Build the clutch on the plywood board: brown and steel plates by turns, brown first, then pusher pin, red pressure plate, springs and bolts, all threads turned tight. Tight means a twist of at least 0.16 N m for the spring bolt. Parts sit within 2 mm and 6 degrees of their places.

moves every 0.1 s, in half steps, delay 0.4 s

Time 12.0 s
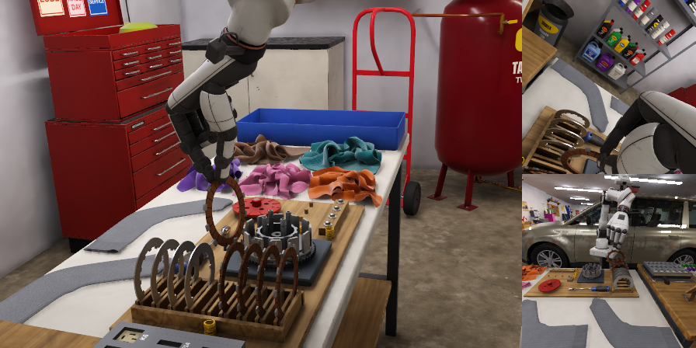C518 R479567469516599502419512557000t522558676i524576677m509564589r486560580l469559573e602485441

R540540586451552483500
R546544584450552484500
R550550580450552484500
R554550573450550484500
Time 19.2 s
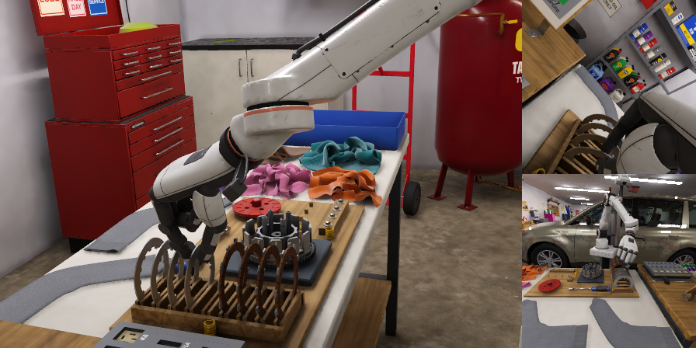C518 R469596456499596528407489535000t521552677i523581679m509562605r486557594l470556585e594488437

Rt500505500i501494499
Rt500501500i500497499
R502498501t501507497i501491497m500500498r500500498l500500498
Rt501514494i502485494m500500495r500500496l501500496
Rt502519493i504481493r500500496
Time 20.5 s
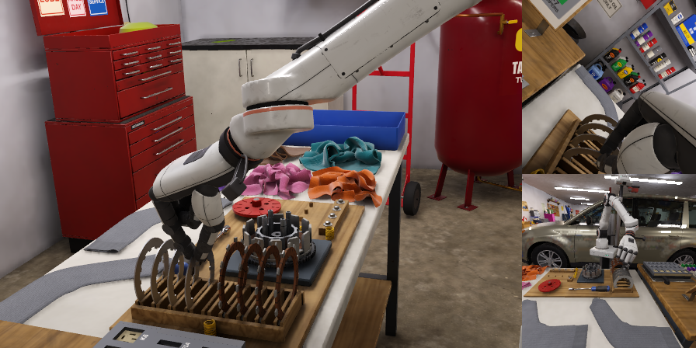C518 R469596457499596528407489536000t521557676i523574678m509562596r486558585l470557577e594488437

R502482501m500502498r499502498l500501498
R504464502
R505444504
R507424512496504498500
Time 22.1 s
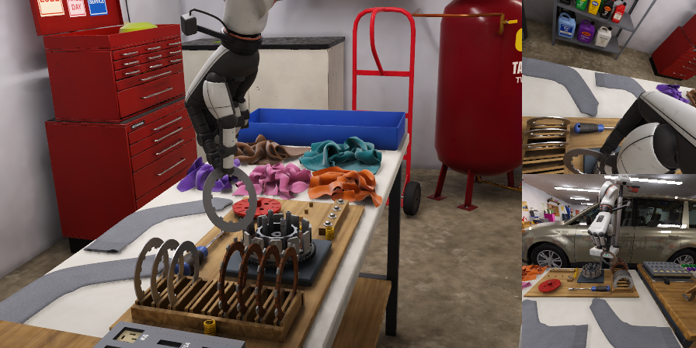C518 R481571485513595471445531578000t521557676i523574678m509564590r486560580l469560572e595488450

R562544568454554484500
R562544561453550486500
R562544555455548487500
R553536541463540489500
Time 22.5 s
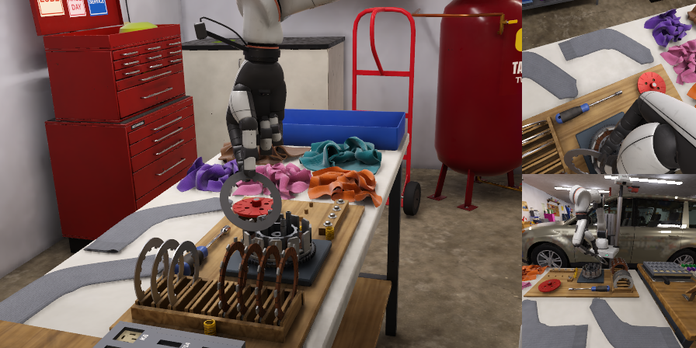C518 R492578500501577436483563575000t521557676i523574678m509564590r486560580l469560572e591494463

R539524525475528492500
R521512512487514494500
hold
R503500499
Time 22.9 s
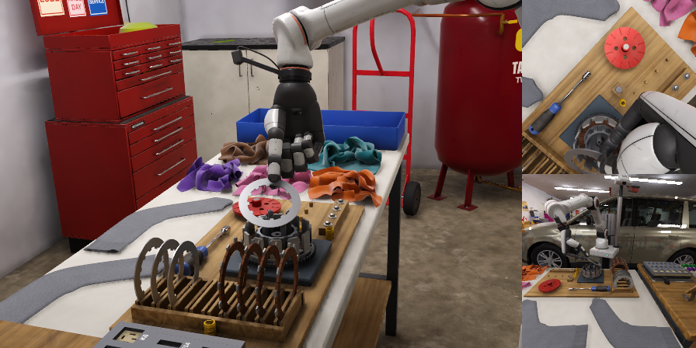C518 R504587511478552417514586550000t521557676i523574678m509564590r486560580l469560572e592499477

hold
hold
R501504498498500499500
R501512498496500500500
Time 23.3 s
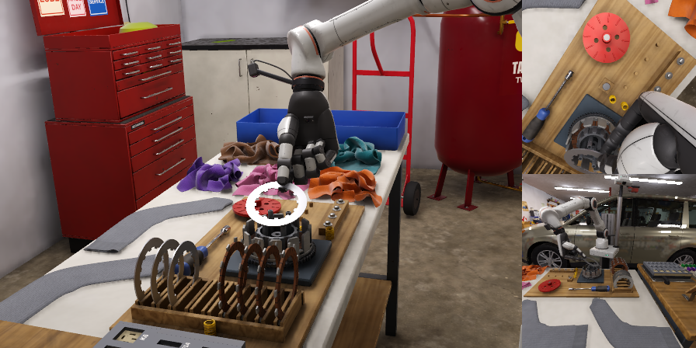C518 R507589514471545415521589540000t521557676i523574678m509564590r486560580l469560572e593501482

R501526498492502498500t503518494i503483493m500500499r500501499
R501538498488502497500
R501540498488502497500
R503532499
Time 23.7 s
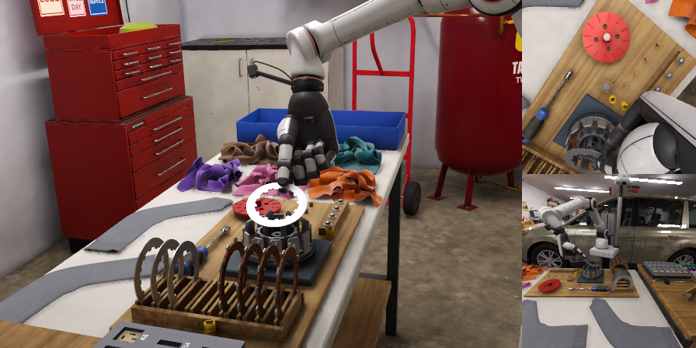C518 R507590514472544415522589539000t521557676i523574678m509564590r486560580l469560572e592502482

R504522500497500501500
R503516499
R500508500
R501502498
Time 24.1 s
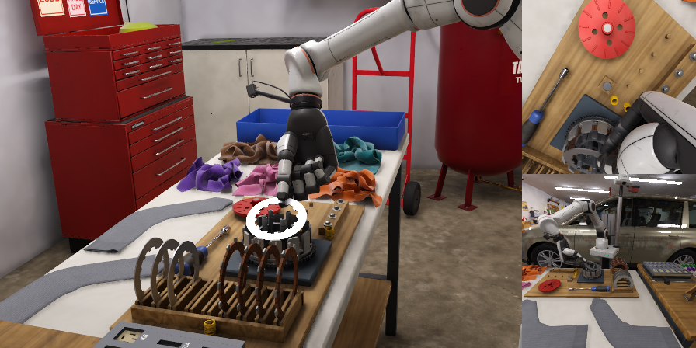C518 R507598513472539412524591533000t521557676i523574678m509564589r486561579l469560572e590507486

R501500498
hold
hold
Rt503517494i503484494
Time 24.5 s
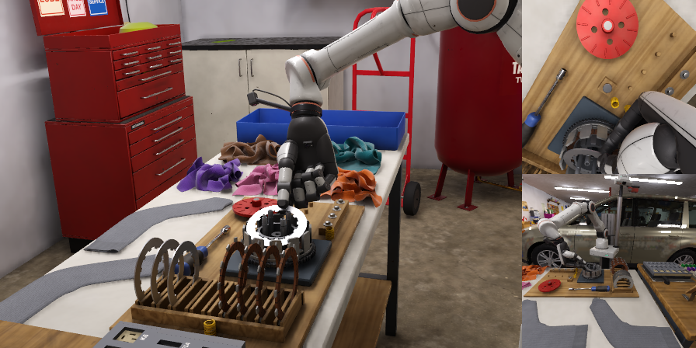C518 R507601513472538412524592532000t521557676i523574678m509564589r486561579l469560572e589508487

Rt501508497i501492497
R502494501t500499500i500501500
R503492512
R507492526t500499500i500501500
R512494539t500498500i500501500
R513498542t500495500i499506500m500500503r500499502l500499502
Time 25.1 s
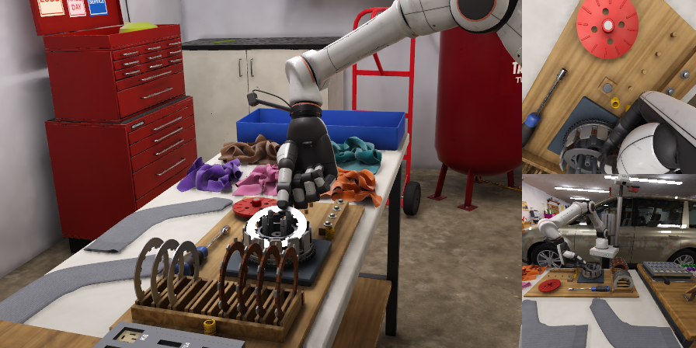C518 R507601513472538412524592532000t521557676i524575678m509564589r486561579l469560572e589508487

R510498525i499507500m500498507r500499505l500498505
Rm500495508r500498505l501496506
R501498498m500500507r500498509l501498507
Rm500501506r500499506
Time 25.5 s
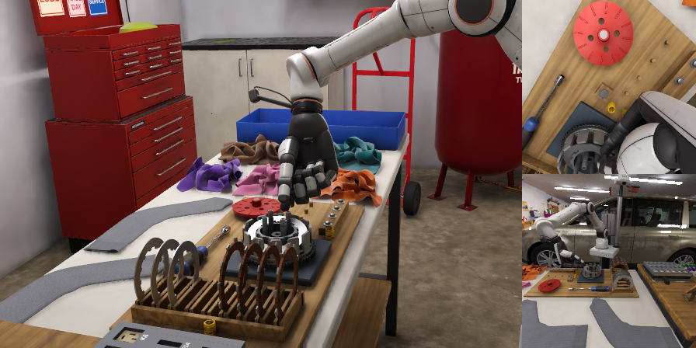C518 R508600520472538412524592532000t521554676i523576678m509564589r486561579l469559572e589511491

Rm500501506r500500505l500501504
Rt500499500m500499505r500500503l501500502
R501490498502498501500t500501500i500498500m500500504r500499504l501499503
R502480496504496502500t501507498i501493498m500500499r500499501l501499501
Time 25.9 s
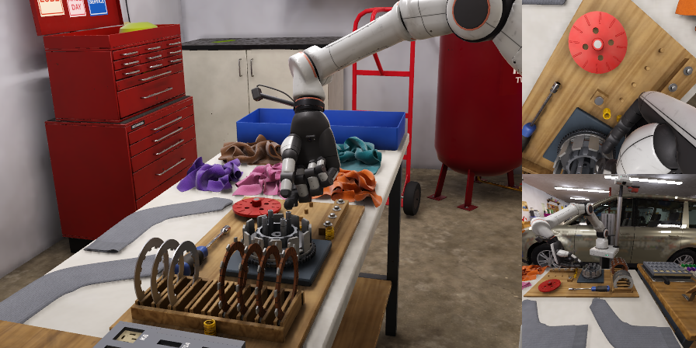C518 R509600522472538412524592532000t521551676i523583678m509562599r486558588l469556580e589512492

R500464482512488503500t500502500i500498500m500500501r500500501l500500501
R496450462522476506500t501507498i501493498m500500498r500500498l500500498
R491448440533464509500t500498501i500501501m500500501r500500501l500500501
R489458421540456513500t500497501i500503501m500500501
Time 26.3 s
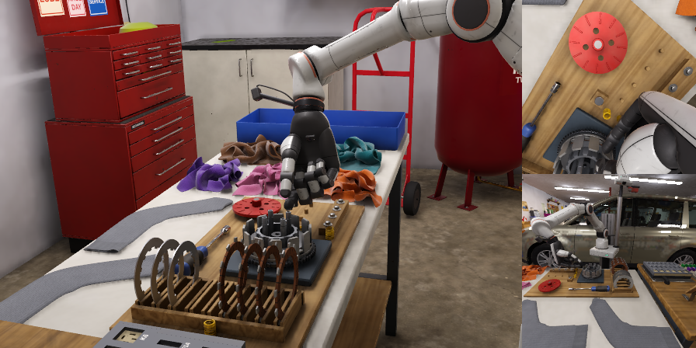C518 R509599522472539412523592533000t521551676i523582678m509562605r486557593l470556584e589511491

R490470406546450516500i499505501
R490480402548448515500
R490482397548448515500
R492486398546448516500
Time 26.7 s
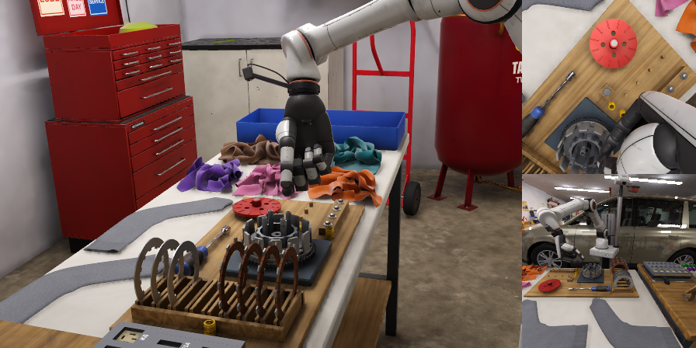C518 R508590513488554417509584553000t522555675i523578677m509562604r486557593l469555584e592499477

R493486399546448516500
R494488397546450516500
R496488394548450516500
R499490397546450516500
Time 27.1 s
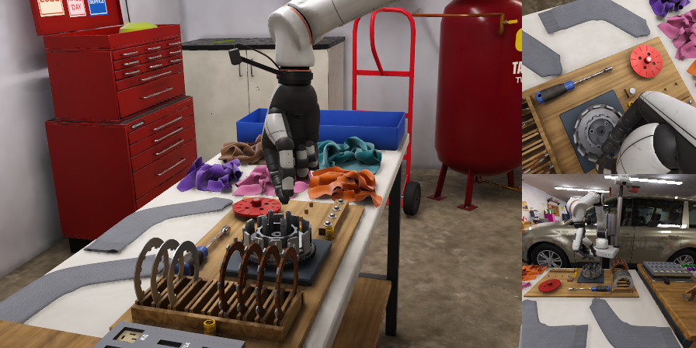C518 R506587492510580441474559576000t522552676i523581678m509562605r486557594l469555585e602486456

R501494396543450517500
R501500396543450517500
R502510403542452514500
R503520417536458513500
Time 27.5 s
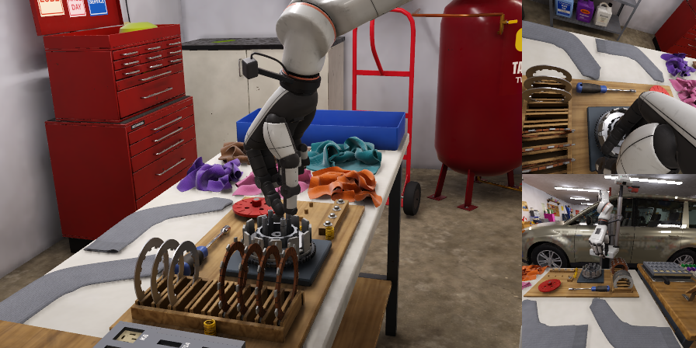C518 R504586471516596479438526574000t522552676i523581678m509562605r486557594l469555585e616480442

R502526436526466510500
R502524463515480505500
R503520486505492503500
R501514498
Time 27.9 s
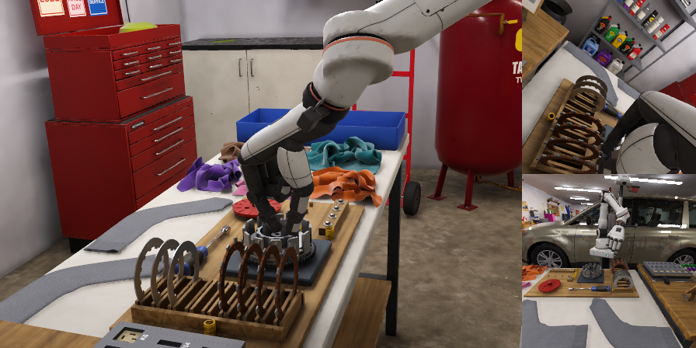C518 R504586453508599513415500553000t522552676i523581678m509562605r486557594l469555585e623479438

R503506504498500499500
hold
hold
hold
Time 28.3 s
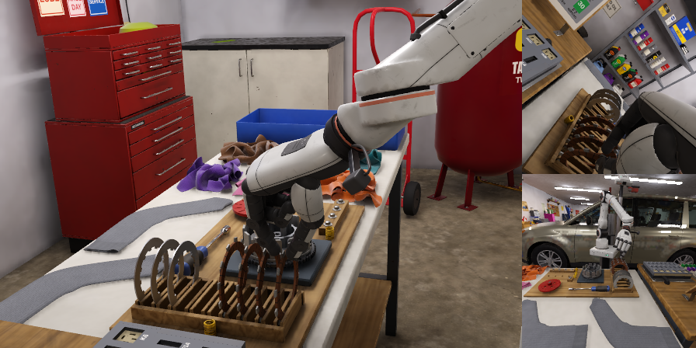C518 R503591444499596529407489536000t522552676i523581678m509562605r486557594l469555585e623479437

Rt500502500i500498500
Rt500505500i501496500
R500500500
Rt500504500i501496500
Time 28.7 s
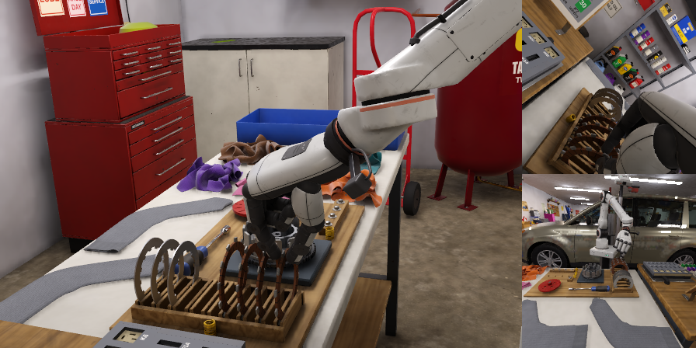C518 R503592444500596528407489536000t522552676i523581678m509562605r486557594l469555585e623479437

Rt500499500i499500500
Rt501506498i501493498m500500498r500500498l501500499
Rt501513495i502487495m500499495r500500496l501501496
R501498503t502518493i503483493r500500496
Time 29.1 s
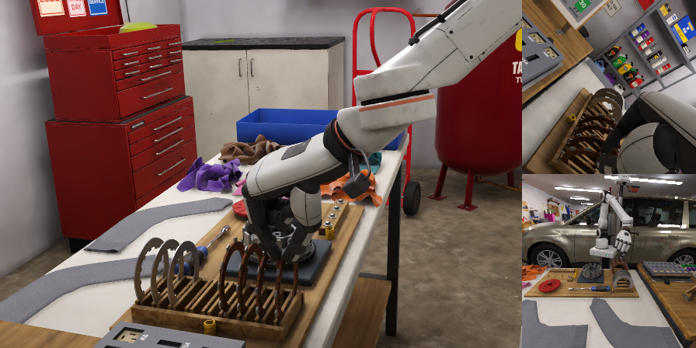C518 R503592444500596528407489536000t522556677i523578678m509562605r486557594l469555585e623479437

Rm500500495r500500496l501501496
R501498503499500502500m500500495r500500496l501501497
R504496502i503484494r500500496l501501497
R504488502t502516495m500500496r500501496l500501497
R502478501m500500496r500501496l500500497
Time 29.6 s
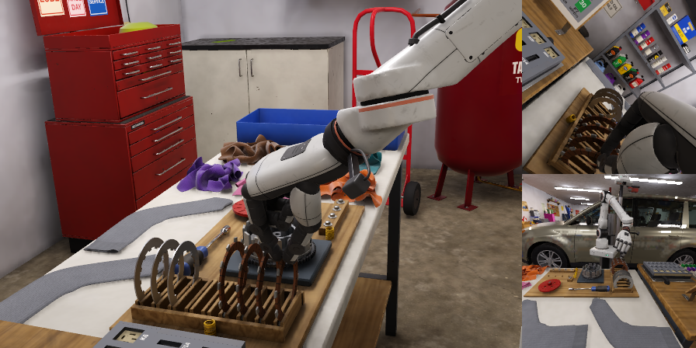C518 R503592444500596528407489536000t522558676i523576678m509561601r486557590l470556581e623479437

R501458503m500500496r499501496l500501497
R503436508498500499500m500501496r499501496l500501497
R503416526492506498500
R501406549485514495500m500502498r500502498l500501498
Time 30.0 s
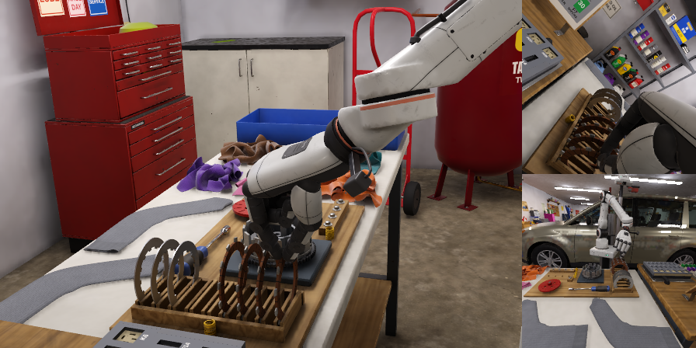C518 R503592444499596528407489536000t522558676i524576678m509561596r486557585l470558577e624479437

R496418581471530490500
R490438602458542486500
R487474609452548484500t502516494m500500499r499502499
R488504607452550484500
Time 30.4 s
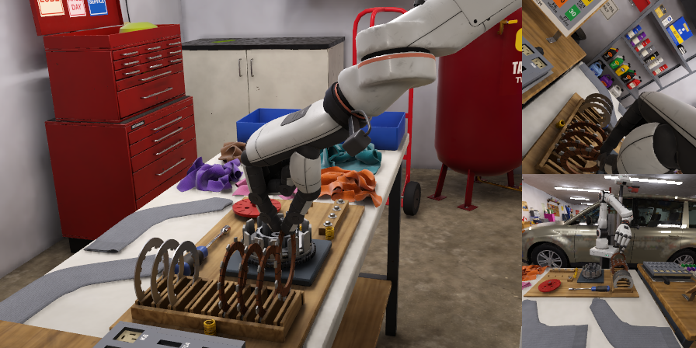C518 R503576448500597524409490539000t522558676i524576678m509563591r486559581l469559573e632478439

R493526606451552483500
R497534603451552483500
R503540599452552484500
R507542595454552484500
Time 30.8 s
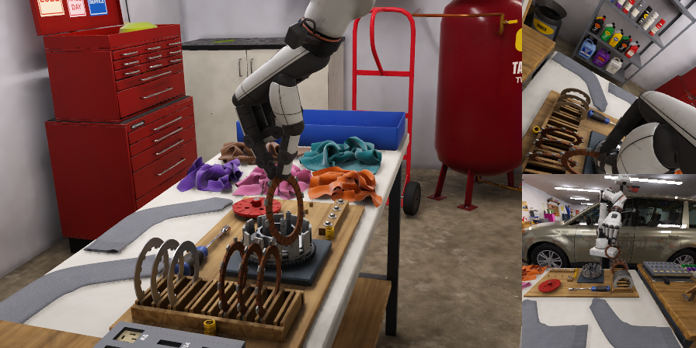C518 R502566465511599496422512562000t522558676i524576678m509564590r486560580l469559572e625479440

R513546593453552486500
R515548587453550486500
R522552584450550484500
R523552576450550484500
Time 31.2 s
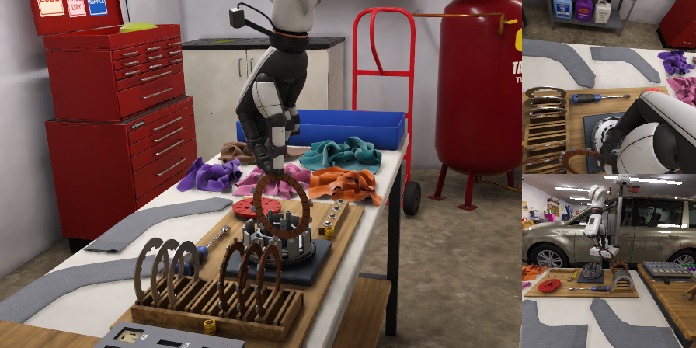C518 R501573485513588453454547575000t522558676i524576678m509564589r485561579l469560572e607484451

R527552569452550485500
R525546559457546488500
R520536541467534491500
R513522524478522494500
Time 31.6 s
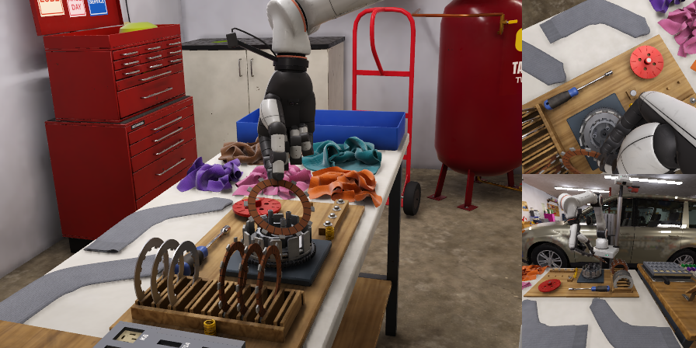C518 R504584505494559419494580559000t522558676i524576678m509564589r485561579l469560572e593497475

R507508508
R504500502498502499500
R501498498
hold
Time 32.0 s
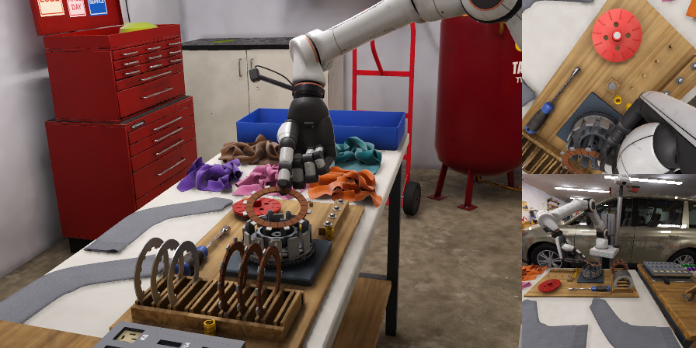C518 R507591515473536411514593534000t522558676i524576678m509564589r485561579l469560572e592505486

hold
hold
hold
R502498496
